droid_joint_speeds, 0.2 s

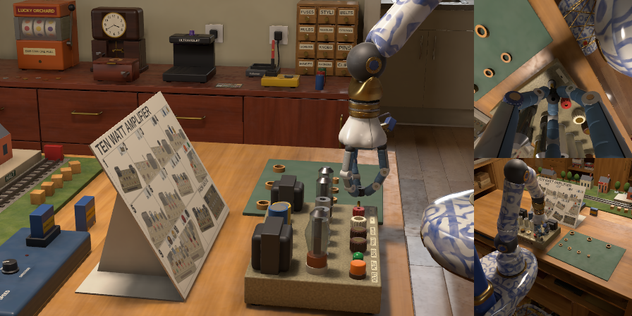R joints -117 -14 -107 136 -19 41 -90, 354 26 104, 0 0 -100, -42 91 0, 14, tips 0 -14 146, 13 8 146, -14 8 146. Torso joints 510. Base. Camera 341 1435 594, 17 -94 -30, -98 -18 0

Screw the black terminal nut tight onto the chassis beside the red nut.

[-0.13, -0.07, -0.11, 0.02, -0.11, -0.05, 0.12, 1.00, 0.000, 0.000, 0.000, 0.000, 0.000, 0.000, 0.000, 0.000, 0.000, 0.000, 0.000, 0.000, 0.00]
